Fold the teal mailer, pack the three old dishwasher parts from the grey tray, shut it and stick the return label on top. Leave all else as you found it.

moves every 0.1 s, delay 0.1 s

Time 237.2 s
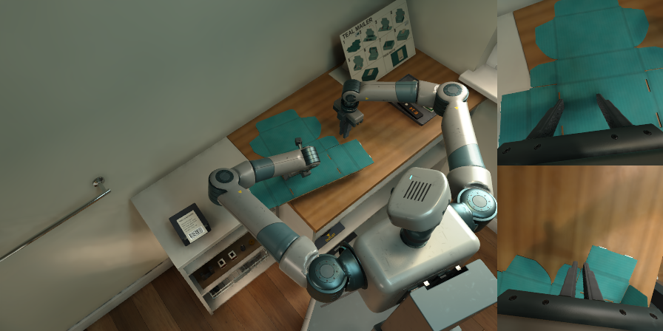C556 R575853518500600499553499415014e653772487 L519860475486593533592500539080e456776414

hold
hold
R499501500
hold
hold
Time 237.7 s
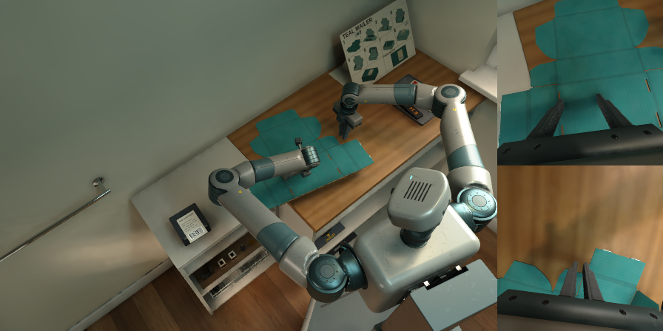C556 R574856518500600500553500415014e652774487 L519860475486593533592500539080e456776414

R497500504500499500500 L501514495
R494501508500498500500 L501516495
R492505508 L501517495
R493511504
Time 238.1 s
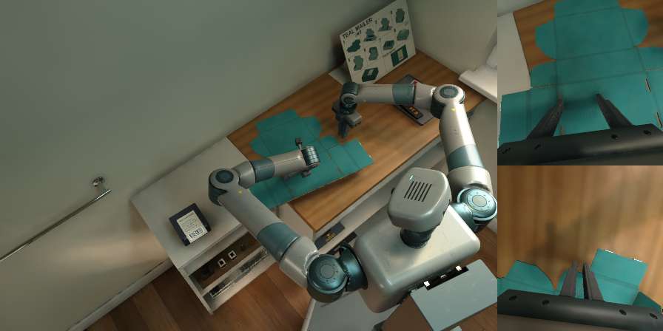C556 R573856520500600500554500416014e650774487 L519860475486593533592500539080e456776414

R494514501500499500500
R495514499
R496511498
R496507498
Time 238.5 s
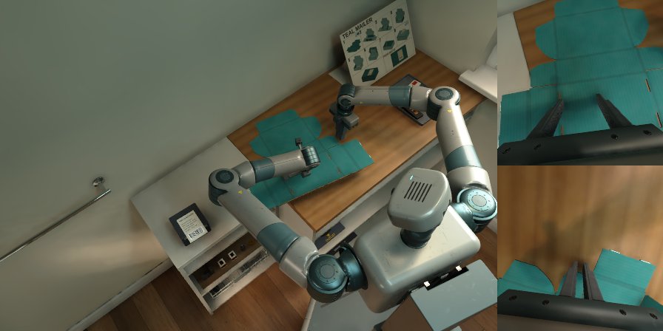C556 R571861520500600500555500416014e648777488 L519860475486593534592500539080e456776414

R494504497
R490502496
R490501495
R490501496500500501500
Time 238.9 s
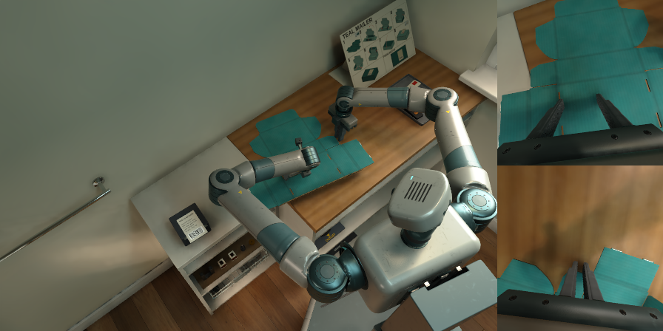C556 R571862520501600500555500416014e647777488 L519860475486593534592500539080e456776414

R491500496507500506500
R492498497516500513500
R492497495518514513500
R492498493512531509500
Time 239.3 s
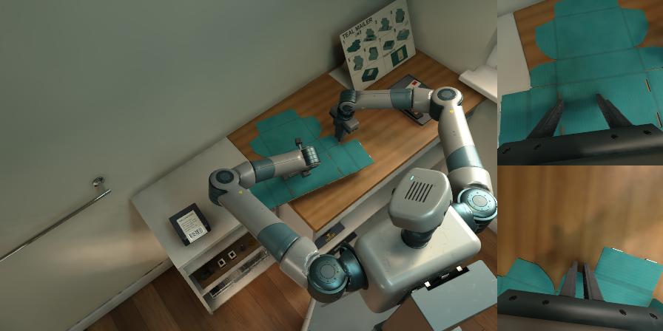C556 R570861520494599514551515415014e654777487 L519860475486593534592500539080e456776414

R492496492498531502500
R491490493486518497500
R487482493482504496500
R484476492484496498500
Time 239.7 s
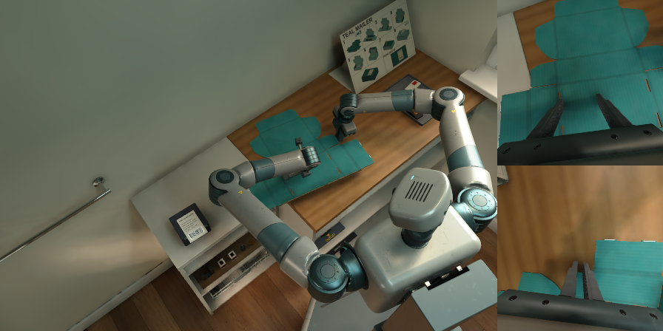C556 R570859519500600509528509404013e650776487 L519860475486593533592500539080e456776413

R480474491490491500500
R477475489494489501500
R470483486497490501500
R464492483e473494500
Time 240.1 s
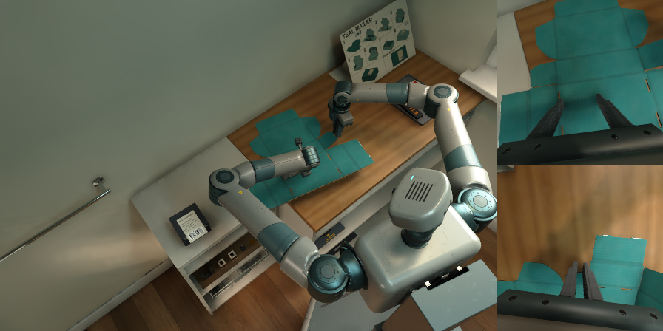C556 R565850517501600500538500407014e643772488 L519860475486593534592500539080e456776413

R461496482
R462497482
R464499483
R468505485
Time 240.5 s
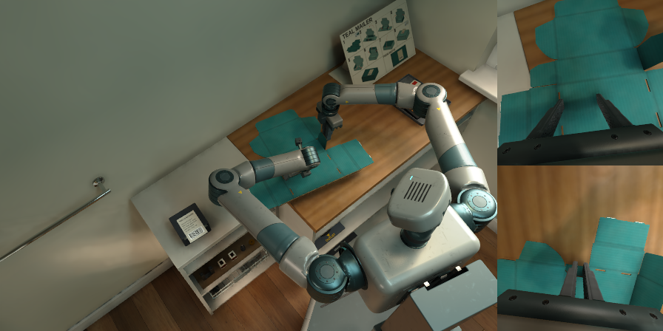C556 R552849511500600500540500408014e633771488 L519860475486593533592500539080e456776414

R472513487
R477519489
R482521492
R487521494
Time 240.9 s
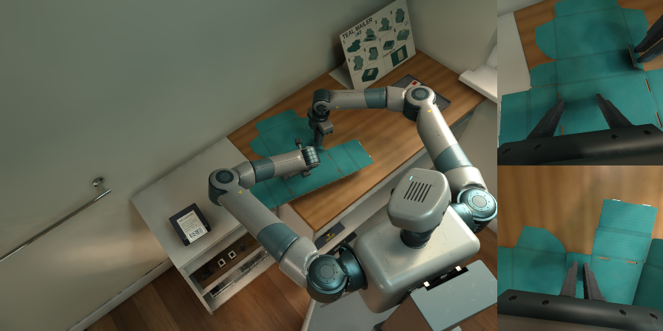C556 R544854508500600500540500408014e626774487 L519860475486593533592500539080e456776414

R492518496
R495515498
R500500500500497501500
R505482503500494500500
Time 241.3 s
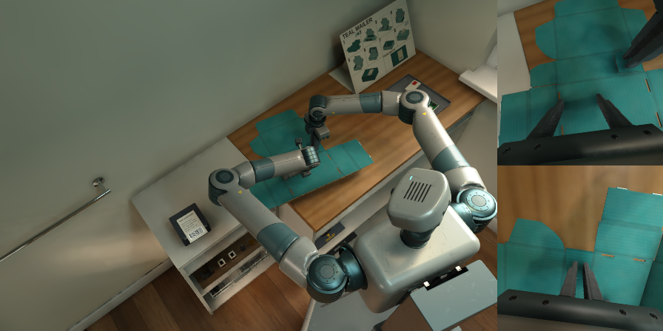C556 R542859507500600500541500409014e624777487 L519860475486593533592500539080e456776414

R509467505499484500500
R512459506498474500500
R511462506497466500500
R510466506497461500500
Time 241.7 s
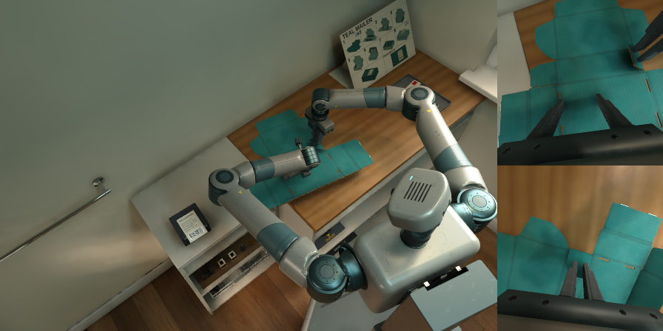C556 R545847509500600498561499421014e627771487 L519860475486593533592500539080e456776414

R509473505496459500500
R508477504496458500500
R507482503495458500500
R506487502495458501500
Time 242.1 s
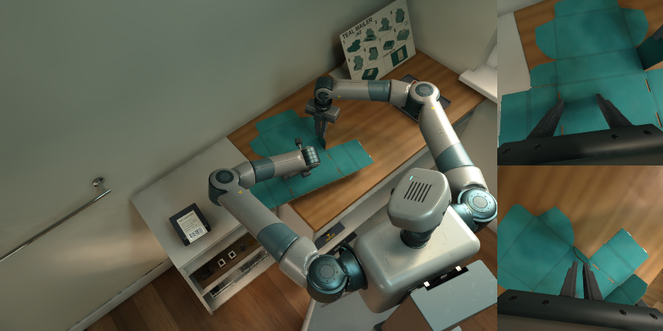C556 R548839510501600494590497457014e628768487 L519860475486593533592500539080e456776414

R506492501494459501500
R506496500494459502500
R506498500494459502500
R506499499494460502500
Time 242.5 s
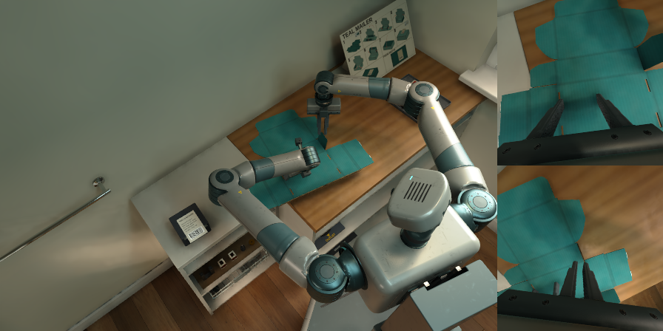C556 R550837510503599488600497502014e627768487 L519860475486593533592500539080e456776414

R505500500494465502500
R504500500495471501500
R502500500497480501500
hold
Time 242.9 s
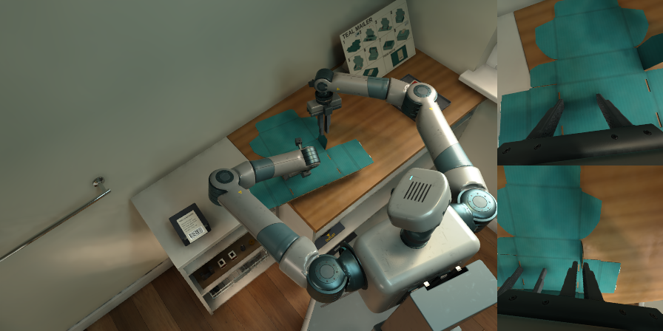C556 R552837510506599484593500537014e626769487 L519860475486593533592500539080e456776414

hold
hold
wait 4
R499501501
hold
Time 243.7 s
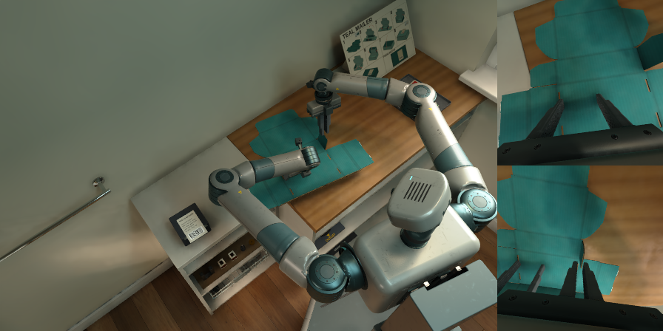C556 R552837510506599484592501540014e625770487 L519860475486593533592500539080e456776414

hold
hold
R501511498495500498521
R501522497490500495500
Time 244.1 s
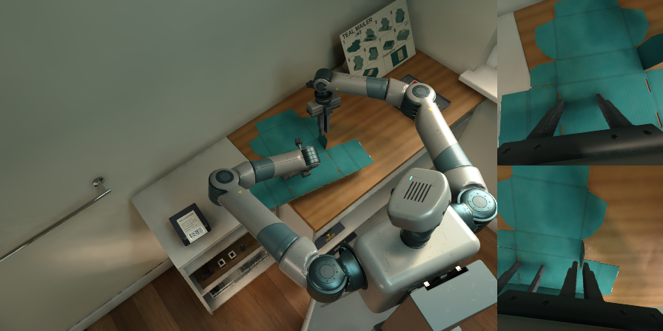C556 R551837510506599484592501540019e625770487 L519860475486593533592500539080e456776414

R501533496485500493500
R501538496483500492500
R501537495484500492500
R502533495486500493500
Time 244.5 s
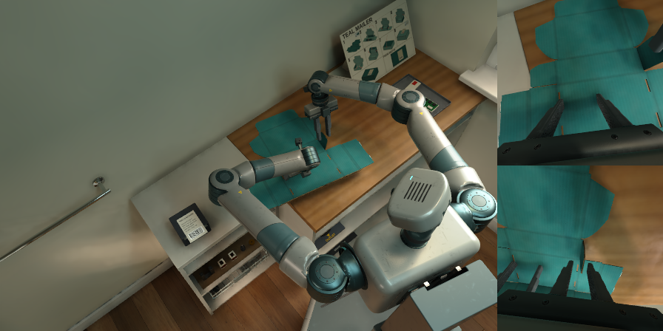C556 R552848509513594468592501540035e612779484 L519860475486593533592500539080e456776414

R501522496491500495500
hold
hold
hold
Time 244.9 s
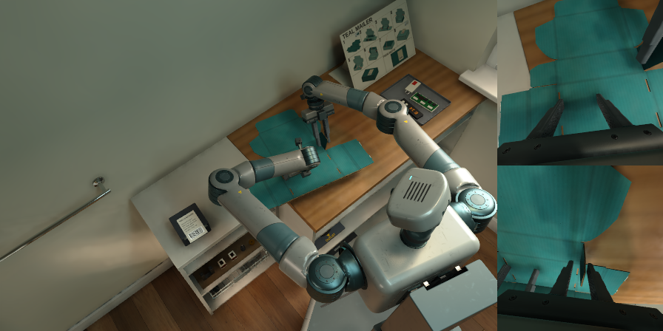C556 R552854508518589458592500540035e604783482 L519860475486593533592500539080e456776414

hold
hold
R501500500500500500466
hold
hold
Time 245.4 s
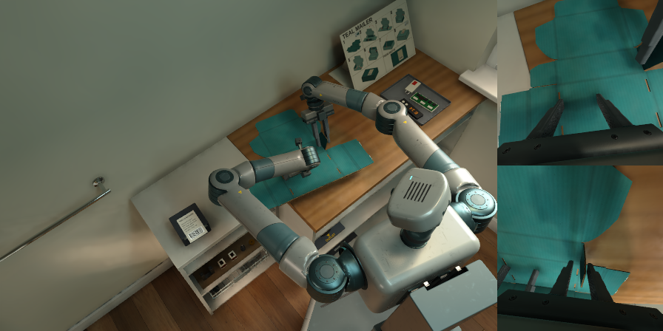C556 R552855508518589459592500540011e604783482 L519860475486593533592500539080e456776414

hold
hold
hold
R500500499503500501500
R501499498508500504500
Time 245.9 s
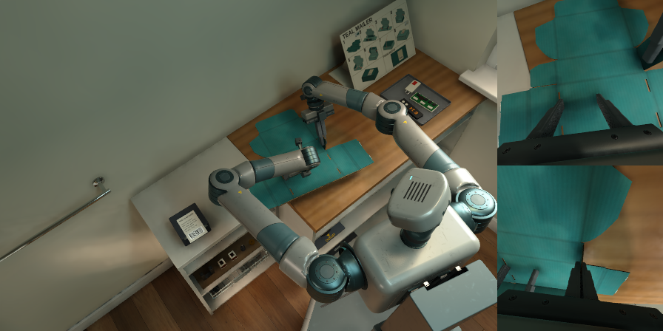C556 R552855508518589459592500540002e605783482 L519860475486593533592500539080e456776414

R502498496513500506500
R503498495517500508500e553485515
R503498494520500510500e557484513
R504498493523500511500e558485510
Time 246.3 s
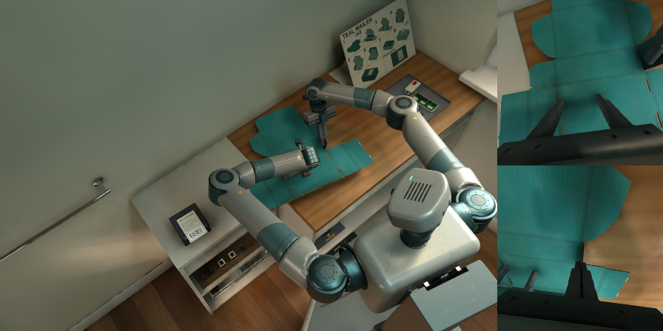C556 R552854507512595473592500540003e621779486 L519860475486593534592500539080e456776414

R504498492527500512500
R505499490531500514500
R506500489533499515500
R506502488533499516500
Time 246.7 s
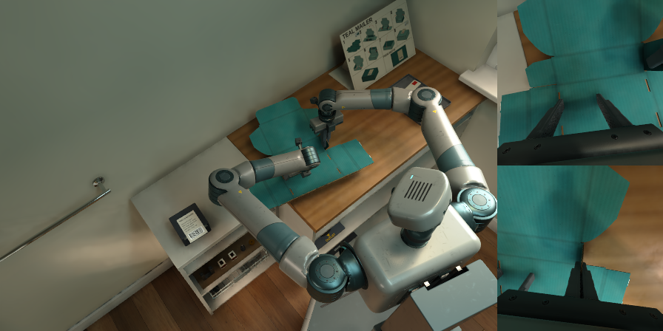C556 R553853505499600505592499539003e639774488 L519860475486593534592500539080e456775414

R506503488532499515500
R506505488530499514500
R506507488526499512500
R506510487520500510500
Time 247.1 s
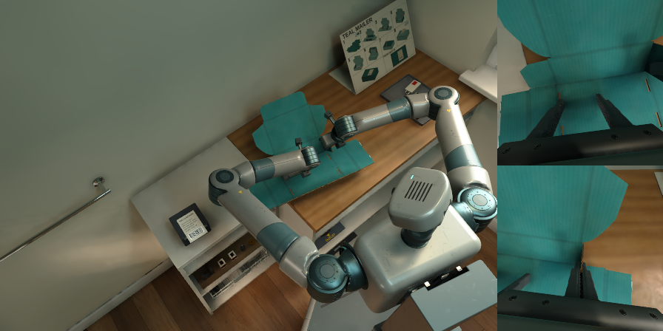C556 R555853502481588543592500540003e650778487 L519860475486593534592500539080e456775414

R506513487514500506500
R506518486
R506522486
R506526487
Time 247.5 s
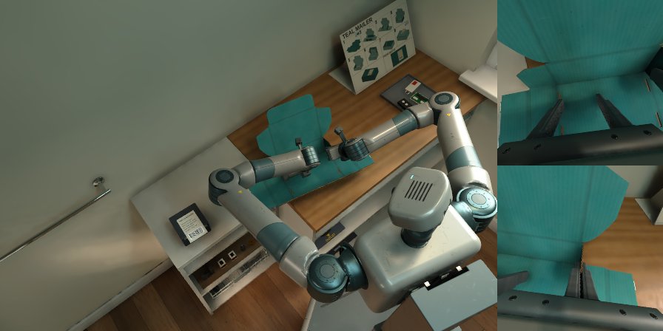C556 R556854500474576559592500540003e651784487 L519860475486593533592500539080e456775414

R505528489
R504527492
R502524496 L501510495
R501521498 L500496494495500498500
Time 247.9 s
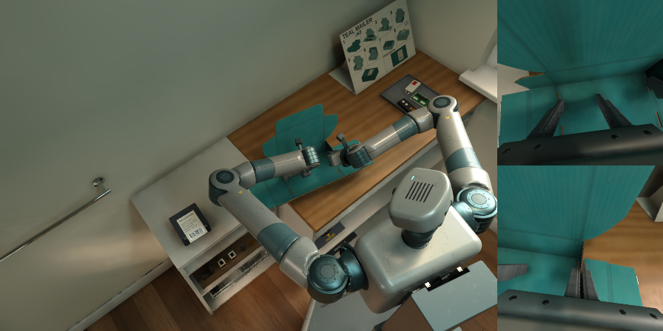C556 R557858497474576560592500540002e651787486 L519860475486593534592500539080e456776414

R500519499 L497478489492500497500
L494456483490499495500
L490443474489499494500
L488451456487499494500
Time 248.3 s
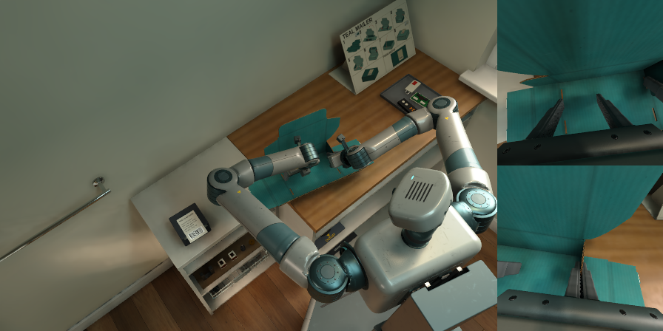C556 R557859497474576559592500540003e651787486 L518852471489596526592500539080e453768411

L486463441485500493500
L485472431484500493500
L486480428485500493500
L489492427487500495500
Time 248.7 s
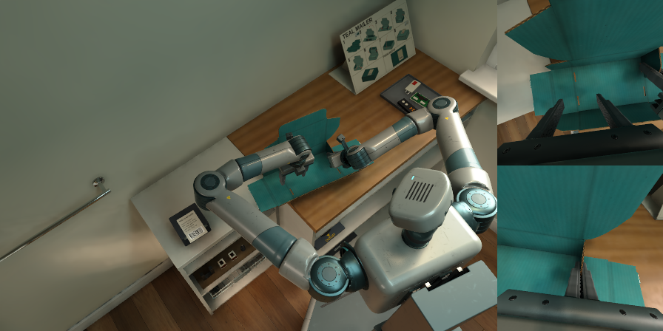C556 R557859497474576559592500540003e651787486 L513840453496599511592499540080e443762399

L494505432489500496500
L499516444e484508476
L501518460
L501513477
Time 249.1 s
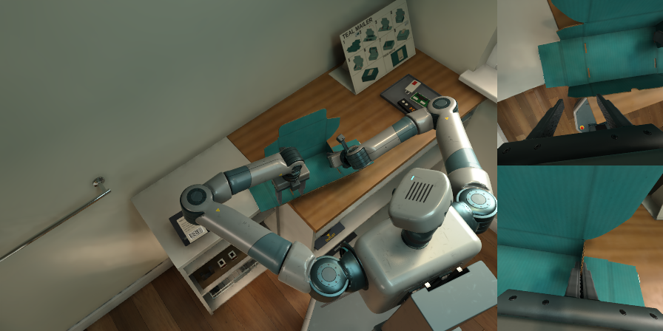C556 R557859497474576559592500540003e651787486 L511841432500600501592500540080e437764390

hold
hold
hold
L500501500
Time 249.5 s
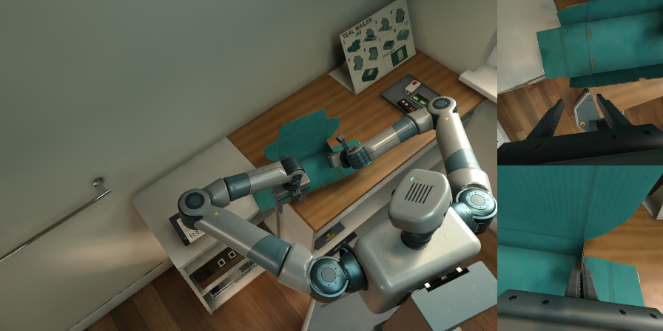C556 R557859497474576559592500540003e651787486 L511843428500600500592500540080e436765390

hold
hold
L500501501
L499502502
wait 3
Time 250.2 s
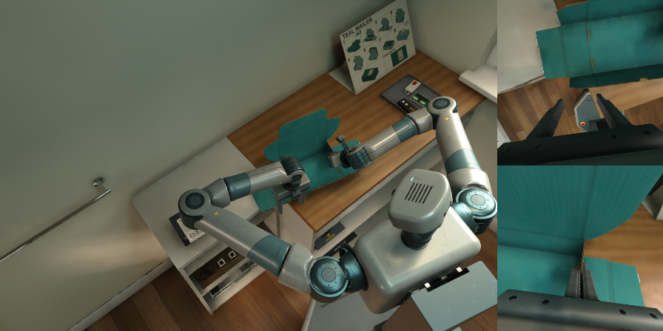C556 R557859497474576559592500540003e651787486 L511844428500600500592500540080e437765390

L500503501500500500460
L499517502500500500460
L498532504500500500460
L494535511500500500460
L490528519500500500460
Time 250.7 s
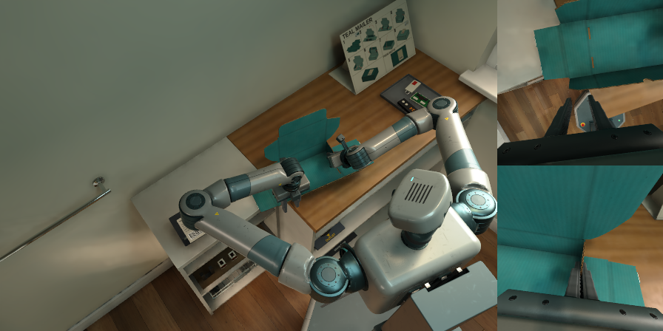C556 R557859497474576559592500540003e651787486 L511850429500600500592500540025e437770390

L488513525
L488500528
L493491530
L499488533e509489515
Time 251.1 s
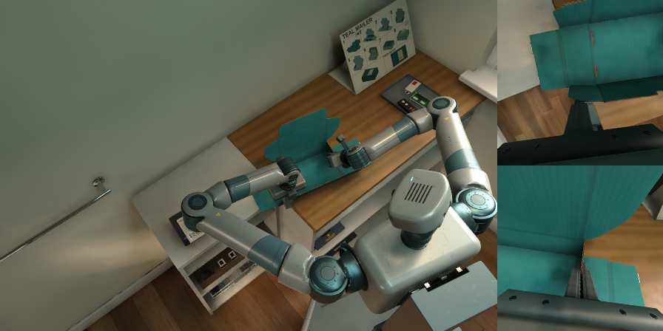C556 R557859497474576559592500540003e651787486 L507854437500600500592500540000e438772392

L508488536
L515489538
L520492535
L522495530
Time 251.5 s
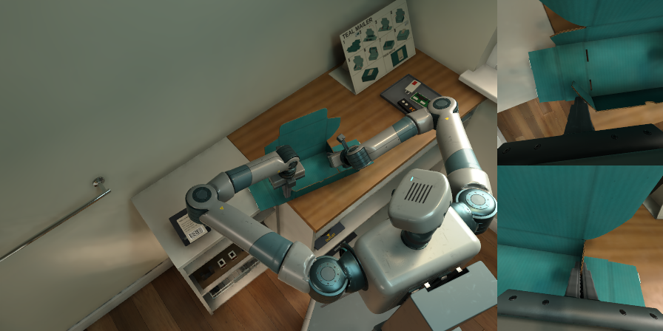C556 R557859497474576559592501539003e651787486 L510850448500600500592500540000e443769400

L526499521
L530502514
L531506505
L528508498
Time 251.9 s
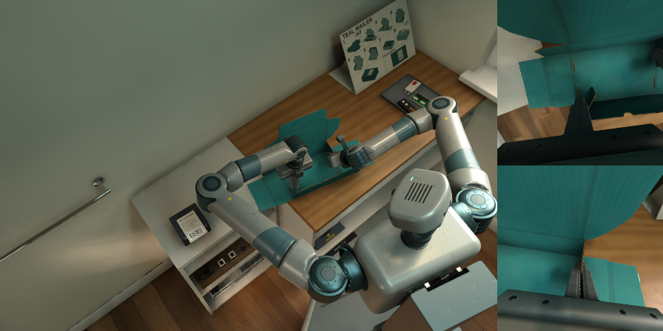C556 R557859497475576559592500539002e651787486 L518850454499600500592501540000e450769408

L523508494
L516505493
L504492498
L492476504500497499500
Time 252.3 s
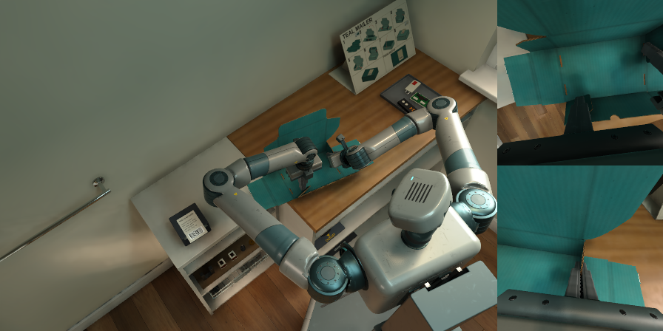C556 R557859497475576559592500540002e651787486 L525852452499600500592501540000e453771411

L481458508500487499500e489473487
L474448509499476498500e486467482
L467455509498465494500
L462470509497458488500
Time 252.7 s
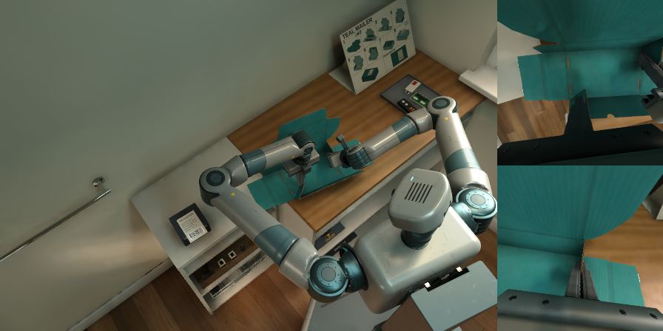C556 R557859497475576559592500540002e651787486 L520839455501600500584499554000e449762406

L457488509497455483500
L454498509497454480500
L453504509497454479500
L452506509497454479500e469522446
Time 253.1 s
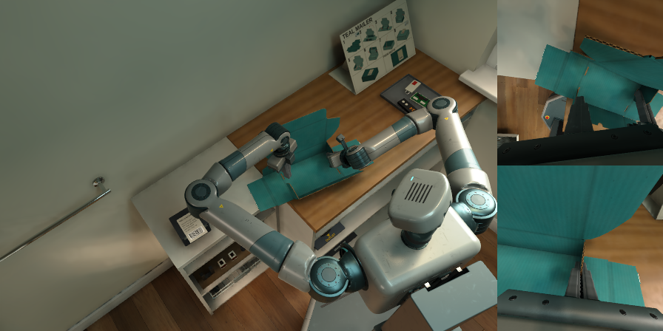C556 R557859497475576559592500540002e651787486 L506834458519598501547490588000e437766391

L452508511497454478500e472520447
L452509514497454478500
L453514526496458478500
L457520538495464479500
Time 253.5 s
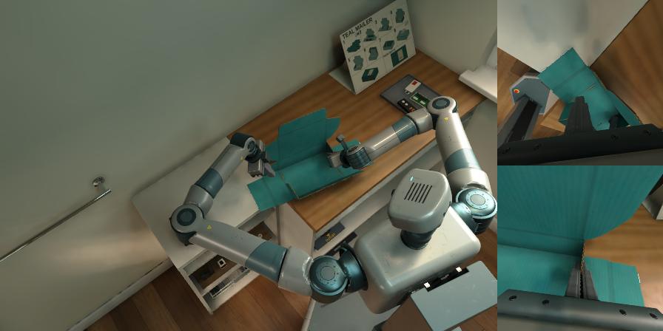C556 R557859497475576559592500540002e651787486 L491836462539591512494489599000e429773375

L469527548496473482500
L484532548497480486500
L505533536498485492500
L522529520499487496500
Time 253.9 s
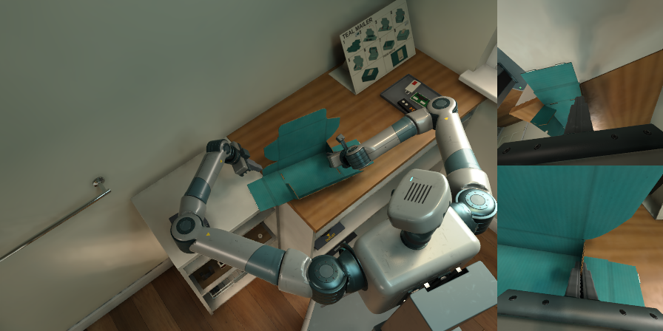C556 R557859497475576559592500540002e651787486 L482845476552583522463499593000e431782379

L529521500500484499500
L529511486501480500500e490492478
L526504480501475501500e488482475
L525501480500473500500e490480479
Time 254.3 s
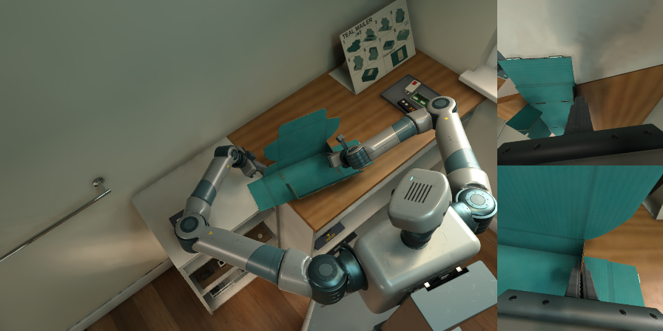C556 R557859497475576559592500540002e651787486 L489851476548582531446500584000e429781375

L525501482500472499500e493487484
L524500485500471499500e496504488
L524500488500470499500e500520494
L523500491500468499500e504535500
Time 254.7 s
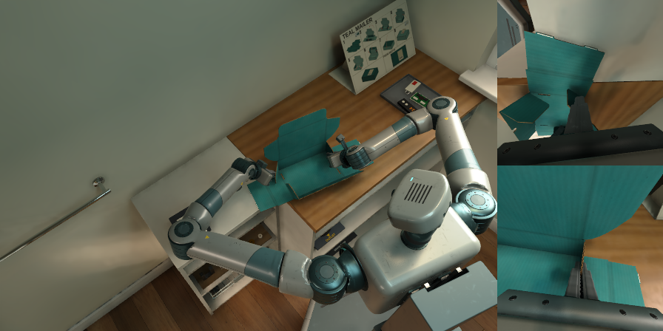C556 R557859497475576559592500540002e651787486 L497852470535582545422499563000e428781371

L524499497500463499500e513550514
L525499503500458499500e522554530
L526498511501453499500
L527498517501450500500
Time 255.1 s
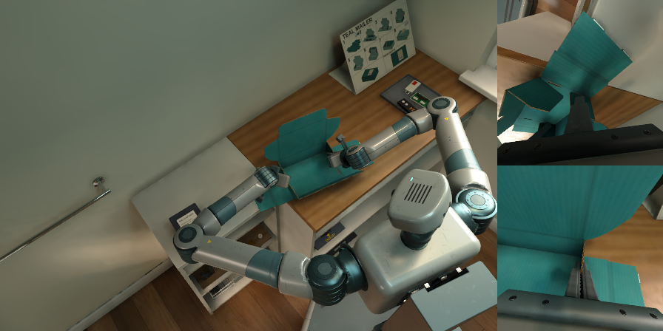C556 R557859497475576559592500540002e651787486 L505852468515583554404500527000e433796378

L525498523501451500500
L522499529501455500500
L514499532501465500500
L507500531500477501500e537505543
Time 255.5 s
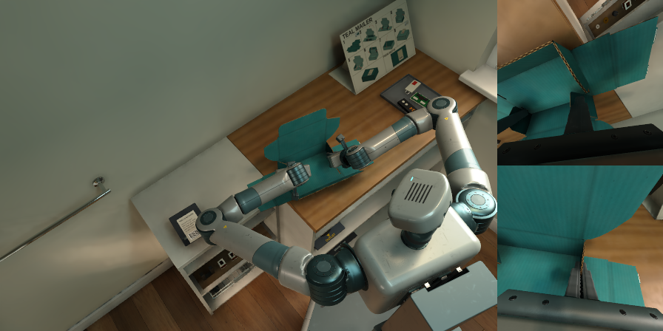C556 R557859497475576559592500540002e651787486 L513851475486582555403501475000e450805400

L503495515500488501500e522501524
L504487492e508501508
L504473471500506500500
L501460459500517500500
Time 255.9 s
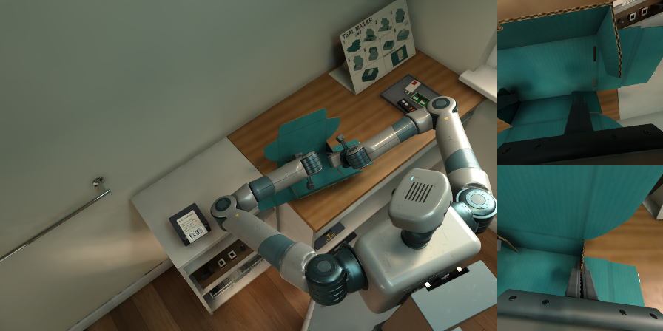C556 R557859497474576559592500540002e651787486 L515849479478582553408500461000e455806405

L491456455500530500500
L481459453499540500500
L471472455499545500500
L464485458499546500500
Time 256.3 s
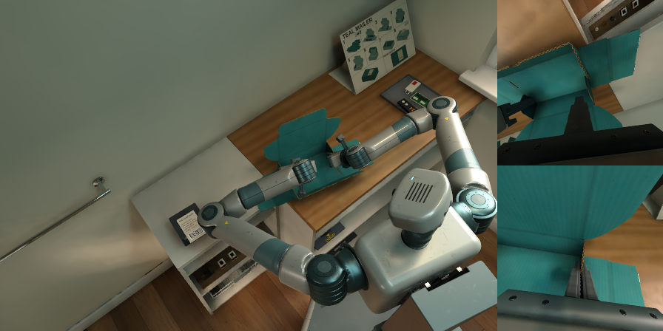C556 R557859497474576559592500540002e651787486 L512836464495582557400500493000e437796386

L461495461500544499500
L461499465500542499500
L462500468501539499500
L463502469501537499500
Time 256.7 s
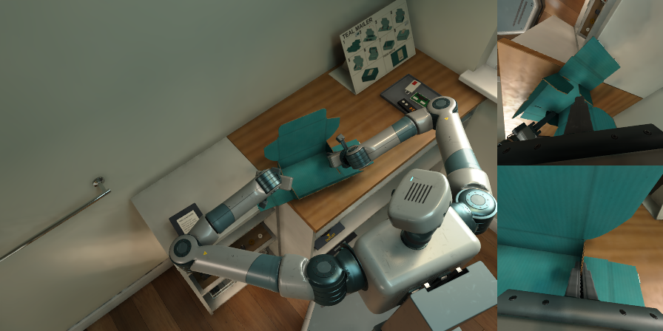C556 R557859497475576559592500540002e651787486 L499834452522583552409500540000e424789355

L462507469501535498500
L462511468502535498500
L460519467503533496500
L458529465504531495500
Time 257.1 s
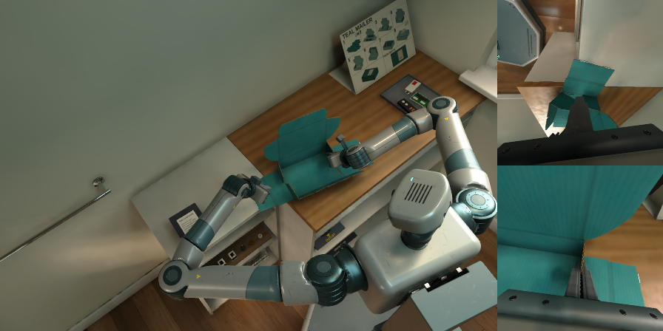C556 R557859497475576559592500540002e651787486 L487836441542582539431500573000e422786337

L460534466504527495500
L466532470504522495500
L477522479503516497500
L488512489
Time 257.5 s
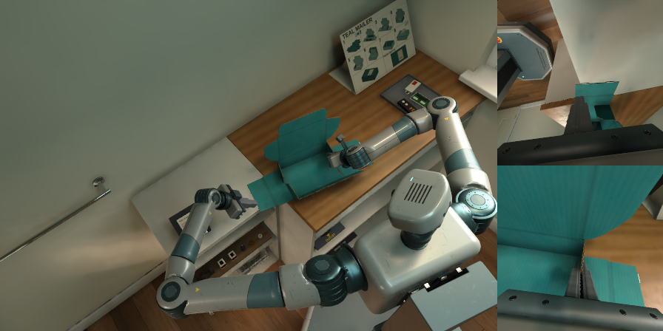C556 R557859497475576559592500540003e651787486 L474847431557577528455500589000e423788328

L495505496
hold
hold
hold
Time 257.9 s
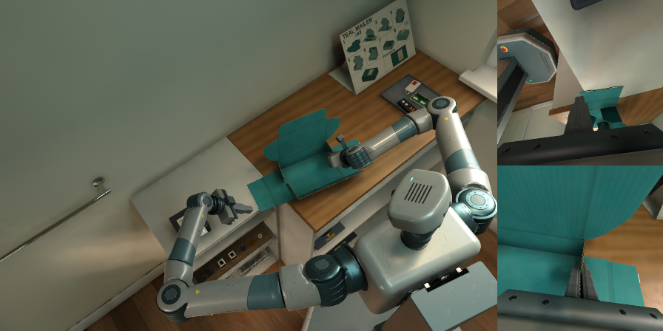C556 R557859497475576559592500540003e651787486 L472849429559576526460500592000e423788328

R501514499496499500500 L500508502499500500540e500501505
R501510499495499501500 L499515503499501500540e500503506
R501505500494499503500 L500522504500501500540e500505507
R501500500494499505500 L502524503500501500540
